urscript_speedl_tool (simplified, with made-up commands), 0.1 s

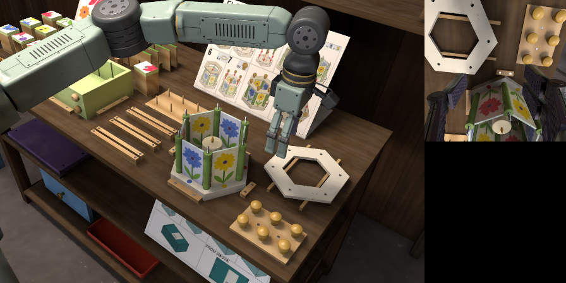R 180 526 648, -1 100 0, -53 -1 -85, 76. Camera 701, 3 64 77, 100 -4 0

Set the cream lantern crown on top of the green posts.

speedl(in_tool([0.082, -0.057, 0.148, 0.05, 0.00, 0.12]), a=5)
rq_move(94)
